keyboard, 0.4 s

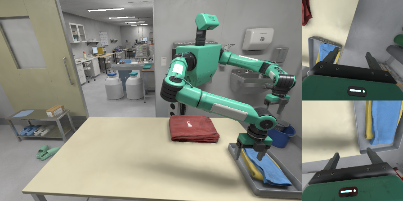R 425 516 464, 0 100 1, 100 1 -7, 90. L 734 456 744, 0 100 0, 100 0 9, 89. Base. Camera 679, -2 42 91, 100 4 0

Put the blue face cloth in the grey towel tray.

R> a1 L> d6 w3
